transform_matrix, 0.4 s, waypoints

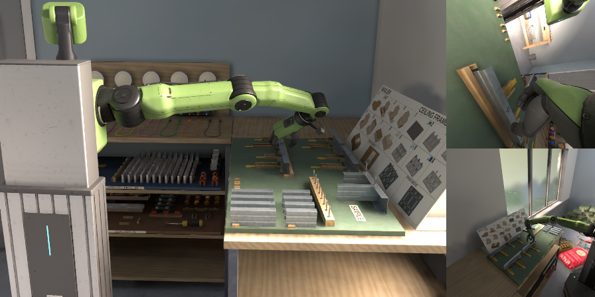R 383 -645 97, 64 0 -77, -12 99 -10, 33, tips 15 23 124, 24 71 125, 6 71 125, -10 40 66. Base. Camera -1336 -596 579, 96 10 -28, 10 -99 0
matrix: -0.761 -0.117 0.638 0.383 -0.155 0.988 -0.004 -0.645 -0.630 -0.102 -0.770 0.097; gripper: 0.033; thumb: 0.015 0.023 0.124; index: 0.024 0.071 0.125; middle: 0.006 0.071 0.125; ring: -0.010 0.040 0.066
base: 0.000 0.000 0.000

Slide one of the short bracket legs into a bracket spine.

matrix: -0.761 -0.117 0.638 0.383 -0.155 0.988 -0.004 -0.646 -0.630 -0.102 -0.770 0.198; thumb: 0.016 0.023 0.124; index: 0.024 0.070 0.126
